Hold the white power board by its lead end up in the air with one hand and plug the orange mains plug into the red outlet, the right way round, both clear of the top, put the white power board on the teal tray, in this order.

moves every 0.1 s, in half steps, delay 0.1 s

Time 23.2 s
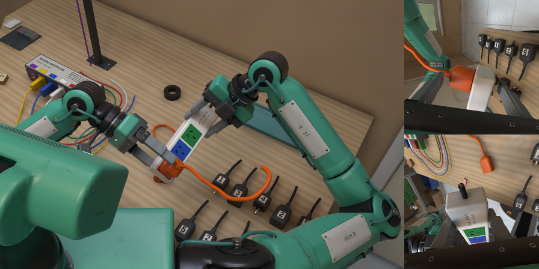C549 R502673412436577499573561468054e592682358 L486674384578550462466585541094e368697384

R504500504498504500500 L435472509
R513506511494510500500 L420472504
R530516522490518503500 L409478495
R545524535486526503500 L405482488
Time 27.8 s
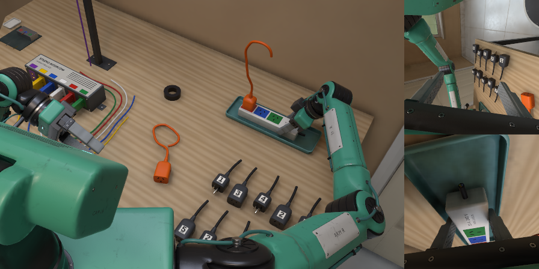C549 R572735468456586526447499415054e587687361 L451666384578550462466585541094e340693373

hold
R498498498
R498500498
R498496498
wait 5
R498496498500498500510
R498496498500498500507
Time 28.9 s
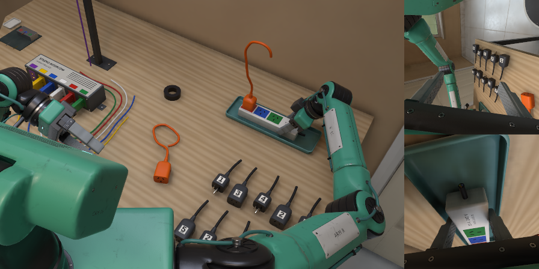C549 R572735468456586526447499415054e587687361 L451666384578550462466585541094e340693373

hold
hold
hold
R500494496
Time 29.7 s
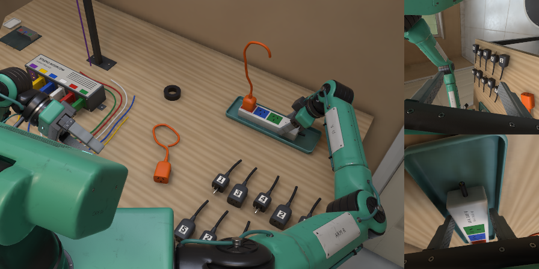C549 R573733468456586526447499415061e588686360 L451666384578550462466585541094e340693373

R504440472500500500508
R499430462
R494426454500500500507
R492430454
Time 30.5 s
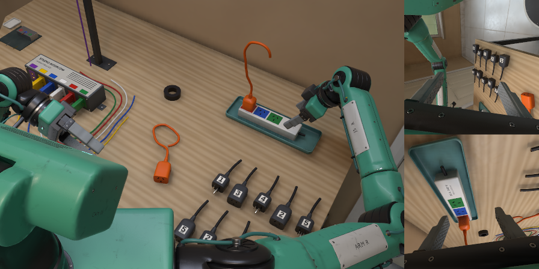C549 R572709455456586526447499415080e600678348 L451666384578550462466585541094e340693373

hold
hold
hold
hold
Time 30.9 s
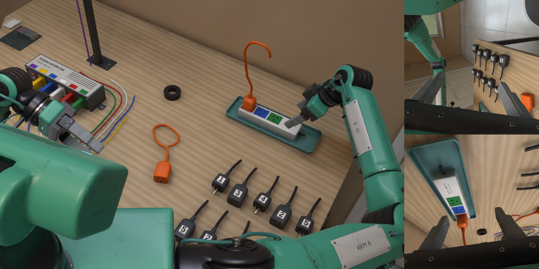C549 R572707454456586526447499415080e600677348 L451666384578550462466585541094e340693373

hold
hold
hold
hold
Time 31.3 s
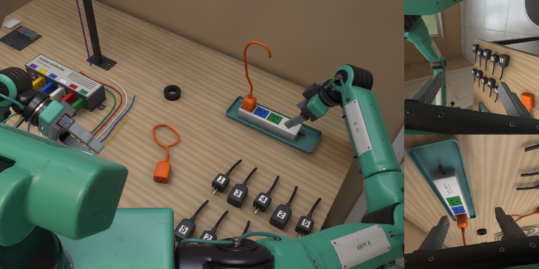C549 R572707454456586526447499415080e600677348 L451666384578550462466585541094e340693373

hold
hold
hold
hold
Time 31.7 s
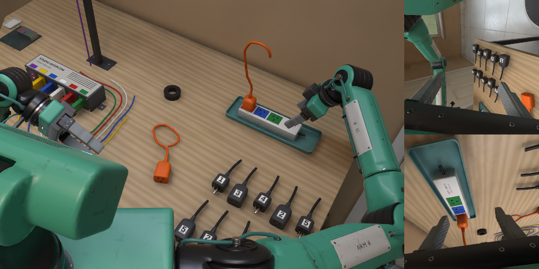C549 R572707454456586526447499415080e600677348 L451666384578550462466585541094e340693373

done
